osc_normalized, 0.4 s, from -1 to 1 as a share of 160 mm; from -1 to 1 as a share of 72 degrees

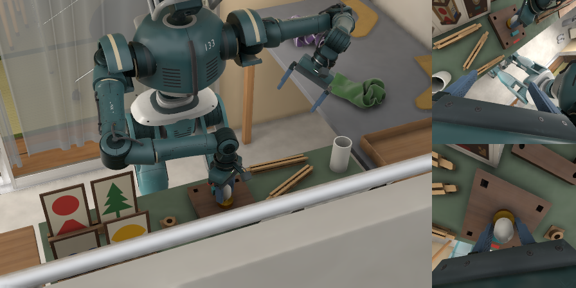R 402 2 76, 0 0 -100, 57 -82 0, 46. L 295 277 289, -6 -50 -86, -68 -62 40, 110. Base. Camera 1559 -474 1378, -70 27 -66, 36 93 0

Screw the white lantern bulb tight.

[0.000, -0.005, 0.006, -0.002, -0.001, 0.653, 0.16, 0.000, 0.000, 0.000, 0.000, 0.000, 0.000, -1.00, 0.000, 0.000, 0.000]
